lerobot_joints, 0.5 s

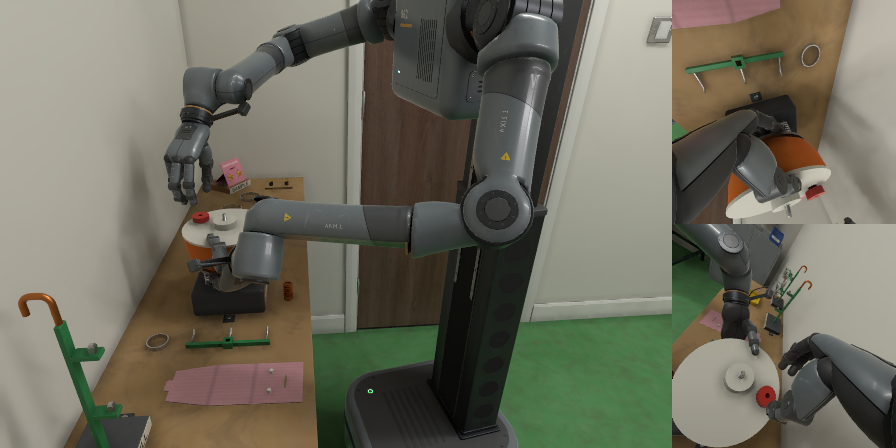R joints 58 51 -69 104 70 -45 5, 575 -28 245, 0 0 -100, 49 87 0, 50, tips 17 14 123, 26 79 125, 6 80 125, -13 40 66. L joints 11 32 -28 92 85 -51 118, 554 60 147, 32 -94 10, 1 11 99, 69, tips 17 -14 123, 28 -99 124, 6 -101 124, -18 -102 121. Torso joints 802. Base. Camera 505 837 579, -22 -87 -44, -97 25 0
{"right_j1.pos": 57.8, "right_j2.pos": 51.2, "right_j3.pos": -69.3, "right_j4.pos": 104.4, "right_j5.pos": 69.7, "right_j6.pos": -44.8, "right_j7.pos": 4.6, "right_grip.pos": 52, "right_thumb_x.pos": 16.8, "right_thumb_y.pos": 13.7, "right_thumb_z.pos": 123.5, "right_index_x.pos": 26.5, "right_index_y.pos": 79.3, "right_index_z.pos": 124.8, "right_middle_x.pos": 5.6, "right_middle_y.pos": 80.3, "right_middle_z.pos": 124.6, "right_ring_x.pos": -13.1, "right_ring_y.pos": 40.3, "right_ring_z.pos": 66.2, "left_j1.pos": 11.4, "left_j2.pos": 31.9, "left_j3.pos": -28.3, "left_j4.pos": 92.3, "left_j5.pos": 84.6, "left_j6.pos": -50.9, "left_j7.pos": 117.9, "left_grip.pos": 72, "left_thumb_x.pos": 16.8, "left_thumb_y.pos": -14.5, "left_thumb_z.pos": 123.4, "left_index_x.pos": 28.4, "left_index_y.pos": -99.3, "left_index_z.pos": 124.3, "left_middle_x.pos": 5.6, "left_middle_y.pos": -100.8, "left_middle_z.pos": 124.3, "left_ring_x.pos": -17.5, "left_ring_y.pos": -101.8, "left_ring_z.pos": 120.8, "t1.pos": 801.7, "forward.pos": 0.0, "left.pos": 0.0, "turn_left.pos": 0.0}

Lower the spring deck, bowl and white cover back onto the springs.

{"right_j1.pos": 55.0, "right_j2.pos": 49.6, "right_j3.pos": -70.5, "right_j4.pos": 102.5, "right_j5.pos": 64.3, "right_j6.pos": -42.8, "right_j7.pos": 8.2, "right_grip.pos": 44, "right_thumb_x.pos": 16.8, "right_thumb_y.pos": 16.1, "right_thumb_z.pos": 123.7, "right_index_x.pos": 26.3, "right_index_y.pos": 76.4, "right_index_z.pos": 124.9, "right_middle_x.pos": 5.6, "right_middle_y.pos": 77.2, "right_middle_z.pos": 124.6, "right_ring_x.pos": -13.1, "right_ring_y.pos": 40.3, "right_ring_z.pos": 67.0, "left_j1.pos": 11.4, "left_j2.pos": 31.7, "left_j3.pos": -28.1, "left_j4.pos": 91.8, "left_j5.pos": 85.4, "left_j6.pos": -51.2, "left_j7.pos": 117.2, "left_grip.pos": 79, "left_thumb_x.pos": 16.5, "left_thumb_y.pos": -10.9, "left_thumb_z.pos": 122.5, "left_index_x.pos": 28.6, "left_index_y.pos": -103.3, "left_index_z.pos": 124.1, "left_middle_x.pos": 5.6, "left_middle_y.pos": -103.6, "left_middle_z.pos": 124.5, "left_ring_x.pos": -17.6, "left_ring_y.pos": -104.5, "left_ring_z.pos": 120.8, "t1.pos": 801.7, "forward.pos": 0.0, "left.pos": 0.0, "turn_left.pos": 0.0}
